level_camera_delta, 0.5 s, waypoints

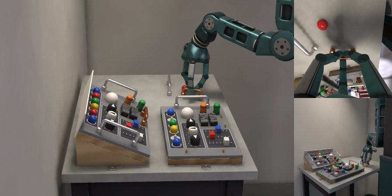R 163 644 1576, -7 98 -20, 66 -11 -74, 7, tips 0 -9 152, 8 4 153, -16 9 153. Base. Camera 1546, 0 40 92, 100 -1 0

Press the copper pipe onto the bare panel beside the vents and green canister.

R499508501492501503493t500501499i497498499m505497498 B500500500
